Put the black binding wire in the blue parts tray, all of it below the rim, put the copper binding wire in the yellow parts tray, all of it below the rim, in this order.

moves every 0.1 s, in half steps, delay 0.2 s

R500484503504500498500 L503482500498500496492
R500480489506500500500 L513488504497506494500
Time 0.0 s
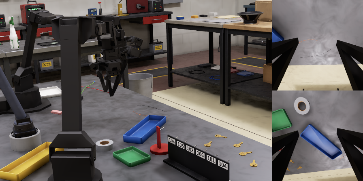C515 R471585561500600499462501592066 L474585628498600501463499593066

R496474466508500500500 L527496512498514493485
R494470434 L550508525497528492500
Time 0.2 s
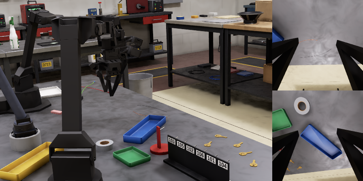C515 R471585561500600499462501592066 L474585628498600501463499593061

R491466404 L572524537497544492492
R491470384 L583530546497558492500
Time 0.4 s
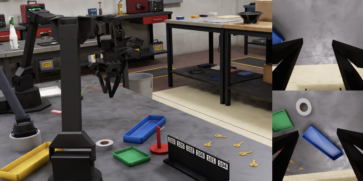C515 R470585558500600498462502592066 L476585629499600500468499595051

R489478377 L586530545498568493492
R490482389 L582530541498574493500
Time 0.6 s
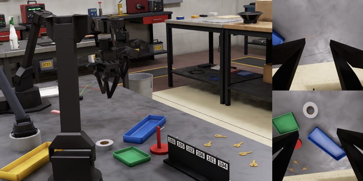C515 R469583548500600499462500592066 L483590633500600500486500599043

R489488413 L579534539498576493492
R491490442 L578538537498578493500
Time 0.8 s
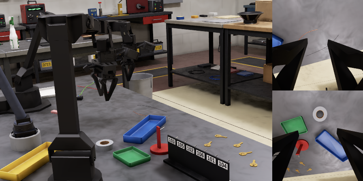C515 R468583540500600500462500592066 L487592636501600500502500600035

L578542540498578493500
L576548539498574493500
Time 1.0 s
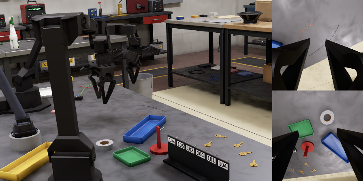C515 R468583533500600500462500592066 L493596639501600499525500597027

L570552536498568493500
L559550531498554493500
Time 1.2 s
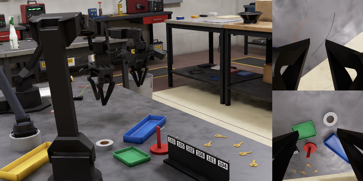C515 R467583531500600500462500592066 L499601642501600499547501588027

L545542523497540494500
L530524515497522494500
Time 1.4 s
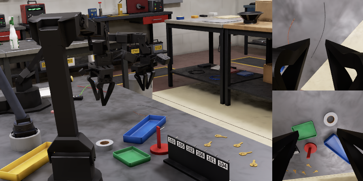C515 R467583531500600500462500592066 L504607645501600498563501577027

L520506505
L514492500498504493500
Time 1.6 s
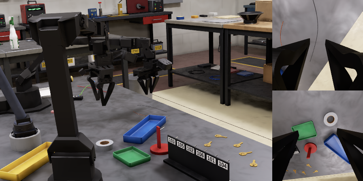C515 R467583531500600500462500592066 L506611647501600498572501570027

hold
L510484498498502493492
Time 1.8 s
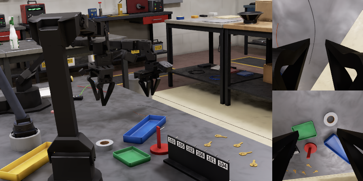C515 R467583531500600500462500592066 L507613648501600498573501568027

L506496497500502497500
L498516496503500500500
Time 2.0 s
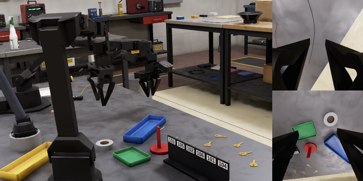C515 R467583531500600500462500592066 L507613648501600498573501568027

L496538493504500501500
L494552489504500501500
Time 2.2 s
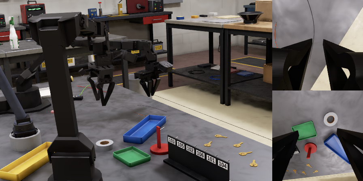C515 R467583531500600500462500592066 L508614648501600498573501568019

L494552486504502501500
L493544490503502503500
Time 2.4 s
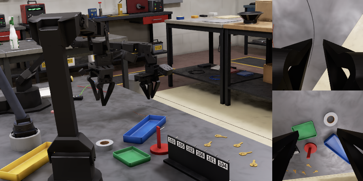C515 R467583531500600500462500592066 L507619647500600499573500568019

L494530495
hold
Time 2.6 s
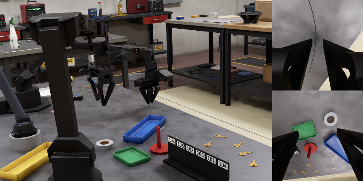C515 R467583531500600500462500592066 L506622647499600500574500568019

hold
L499506499500500500482
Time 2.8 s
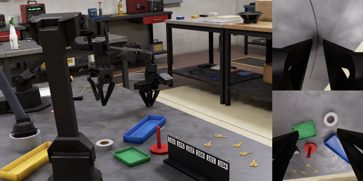C515 R467583531500600500462500592066 L506624646499600501574501567018

hold
hold
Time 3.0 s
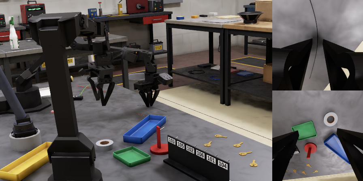C515 R467583531500600500462500592066 L506624647499600501574500567014

hold
L493496487499500501500
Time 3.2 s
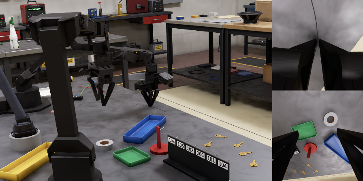C515 R467583531500600500462500592066 L507624647500600501574499568002

L499454483498500496500
L502412477497500492500
L505384472
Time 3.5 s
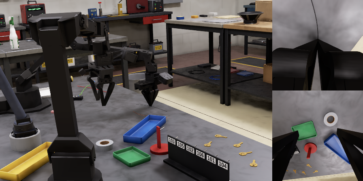C515 R467583531500600500462500592066 L507624647500600501574499568000

L512360470
L515366475
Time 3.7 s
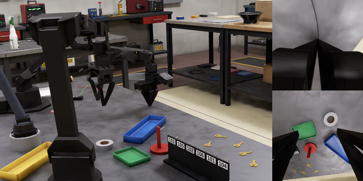C515 R467583531500600500462500592066 L506624647498600501573501568000

L512386481
L511412486
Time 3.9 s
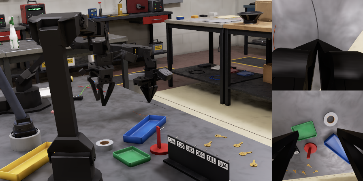C515 R467583531500600500462500592066 L506617645499600501574500568000

L510430490
L508444494497500489500
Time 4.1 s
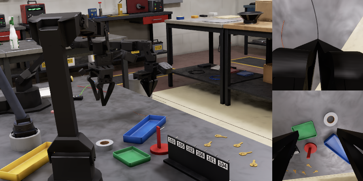C515 R467583531500600500462500592066 L506612643499600501574500567000

L508452494
hold
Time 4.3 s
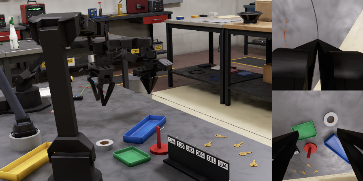C515 R467583531500600500462500592066 L506609643500600501574500568000

L508452491497502489500
L505450472497508489500
L503450445498520490500
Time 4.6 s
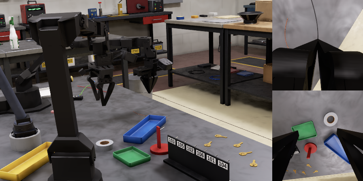C515 R467583531500600500462500592066 L506609643500600500574500568000

L499452405498540493500
L493460373498560493500
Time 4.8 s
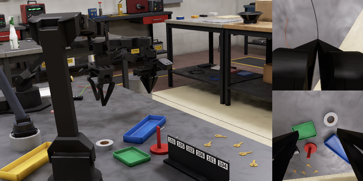C515 R467583531500600500462500592066 L506609642500600500575500567000

L490476353498574490500
L488476349497582483500
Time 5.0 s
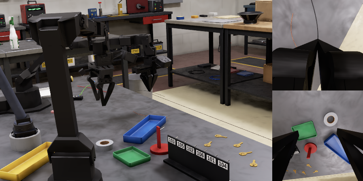C515 R467583531500600500462500592066 L506605633501600500584499554000

L490474353494584478500
L493478359494584475500
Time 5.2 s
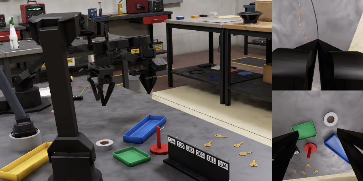C515 R467583531500600500462500592066 L505605624503600499592498539000

L493484362493582472500
L490490359495582470500
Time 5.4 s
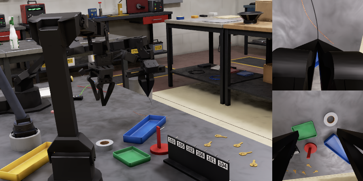C515 R467583531500600500462500592066 L503604612507600497599494515000

L489496357492576468500
L490500362492568468500
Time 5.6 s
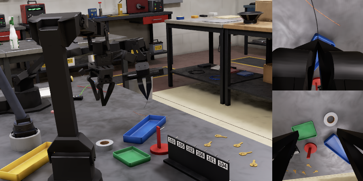C515 R467583531500600500462500592066 L502605599513599493598486486000

L492502383491550472500
L493506414492534479500
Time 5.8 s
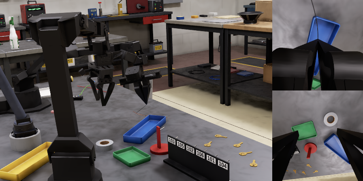C515 R467583531500600500462500592066 L501605590518598489593479470000

L498496449
L502492477
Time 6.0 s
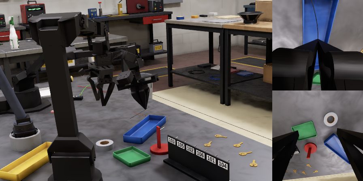C515 R467583531500600500462500592066 L500607581522596484586473457000

hold
hold
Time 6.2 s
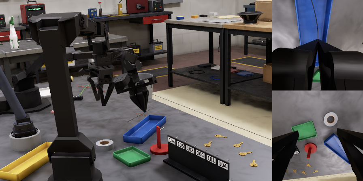C515 R467583531500600500462500592066 L500607576525595482583469454000

L512510508499496499500
L517532514497492500500
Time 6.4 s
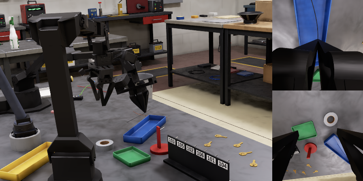C515 R467583531500600500462500592066 L500608576525595481583469454000

L519552518499490501500
L519558515500492503500
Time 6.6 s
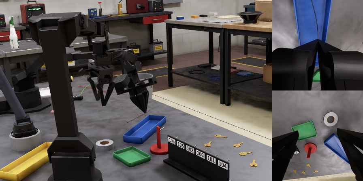C515 R467583531500600500462500592066 L500609576525595481583469454000

L517554508499498501500
L514544500499502499513
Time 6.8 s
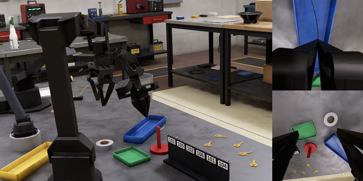C515 R467583531500600500462500592066 L501614578525595482585470456000

L514516494
L511500494
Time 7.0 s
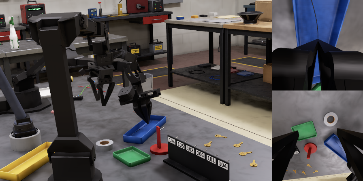C515 R467583531500600500462500592066 L502620579523596483586472457000

hold
hold
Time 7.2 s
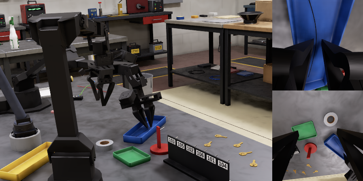C515 R467583531500600500462500592066 L503622579524596483585471456013

hold
L504462496496500496500
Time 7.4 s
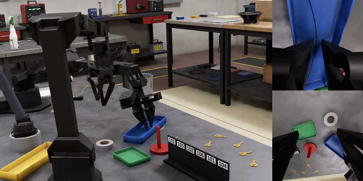C515 R467583531500600500462500592066 L503622578524596483585471456013

L501430496494498495500
L503380500491486492500
L504330507488468489507
L508312529490448490500
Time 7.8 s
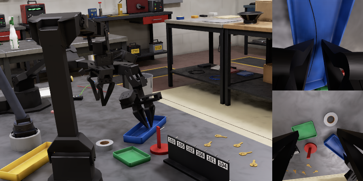C515 R467583531500600500462500592066 L503622579523596483585471456013

L503332558494434497508
L500382582499426507500
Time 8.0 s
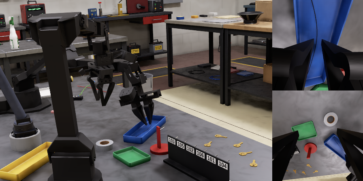C515 R467583531500600500462500592066 L502618580523596484588473462014

L502420600499420513503
L505440609498418514500
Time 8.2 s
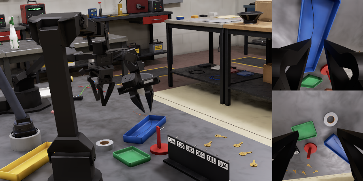C515 R467583531500600500462500592066 L502607582525596487594473478022

L502450609496416516500
L496462606495418517500
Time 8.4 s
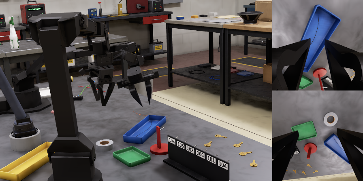C515 R467583531500600500462500592066 L501604589521598494598479499025

L490474604493420519500
L493490598490426513500
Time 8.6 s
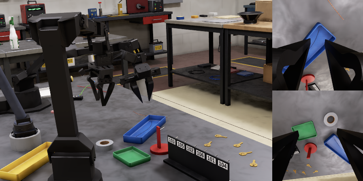C515 R467583531500600500462500592066 L501604598516599499596484523025

L498504589489432509503
L504510569489446503500
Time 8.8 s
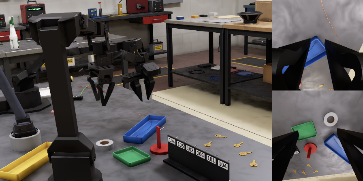C515 R467583531500600500462500592066 L501605607509600502589491545025

L503508547490462499500
L501492523
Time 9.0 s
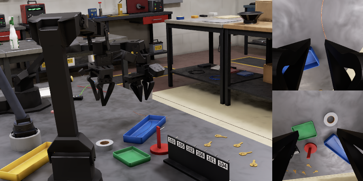C515 R467583531500600500462500592066 L500609614503600502578496562027

L502472504494492492500
hold
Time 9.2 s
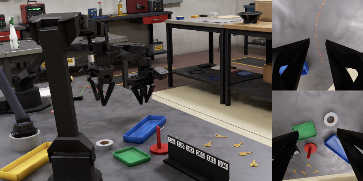C515 R467583531500600500462500592066 L500613620500600501569499572028

hold
hold
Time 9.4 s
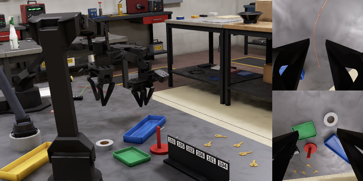C515 R467583531500600500462500592066 L499616621500600501567500574028

hold
L501472490497500492491
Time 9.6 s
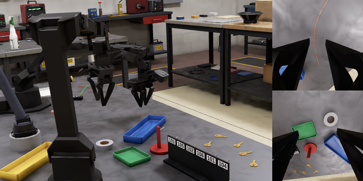C515 R467583531500600500462500592066 L499616621500600500567500575028

L497488486497502492500
L495504482
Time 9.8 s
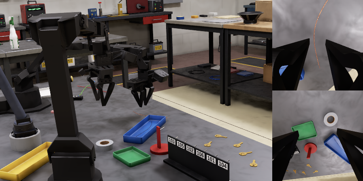C515 R467583531500600500462500592066 L499616621500600500567500575026

L495512482
L498514487498502493500
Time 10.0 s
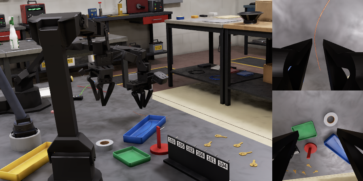C515 R467583531500600500462500592066 L498618621499600500567500574019

L498514496500500497500
L500504500
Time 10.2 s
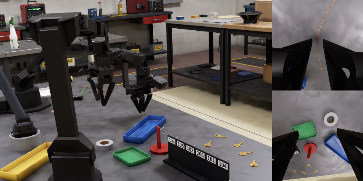C515 R467583531500600500462500592066 L497622619500600500567500574019

hold
hold
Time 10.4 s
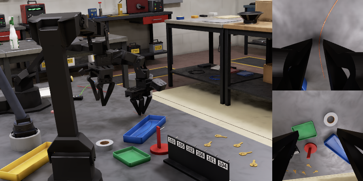C515 R467583531500600500462500592066 L497624619500600500568500574019

hold
L507498501
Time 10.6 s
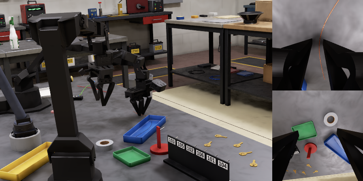C515 R467583531500600500462500592066 L497624619500600501567500574019

L511500502498500496481
L511502502
hold
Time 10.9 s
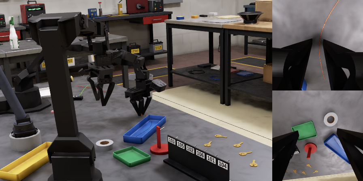C515 R467583531500600500462500592066 L497624619500600501567500574019

hold
L503494491
